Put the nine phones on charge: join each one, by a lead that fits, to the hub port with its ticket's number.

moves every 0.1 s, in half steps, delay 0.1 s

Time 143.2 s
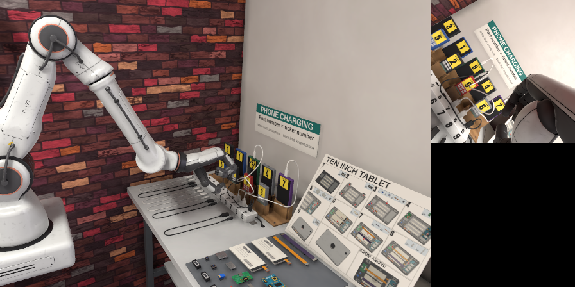C518 R513623516565576503562445556006t524547654i525587657m509562605r486557594l470555585e402505465

R458534495529546522500
R472536501529546522500
R484536510529546520500t500502500i500497500
R497536516530548518500t500503499i500496498r500500499l500500499
R502534520529548516500t501511496i502489495m500500497r500501496l500501497
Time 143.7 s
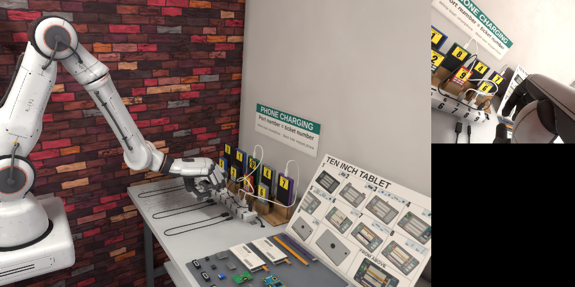C518 R503633515549587504587451509005t524547654i525587657m509562605r486557594l470555585e400506472

R506532521529548516500t500501500i500497499m500500501r500500499l500500499
R506532521529548514500t501507497i502492497m500500498r500500498l501500498
R504532520529546514500t499495503i499504503m500501502r500500502l501500502
R505530518529546514500i499504502r500500502
R505528518532548512500l500500502
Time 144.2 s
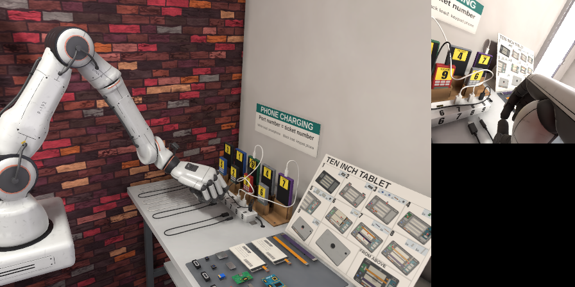C518 R503643521539592511585469457000t525555652i527578654m509562603r486557592l470556583e405512482

R505526516532546512500
R503526516530546512500
R503528516530544512500
R502538513524536510500
R502544507518526508500
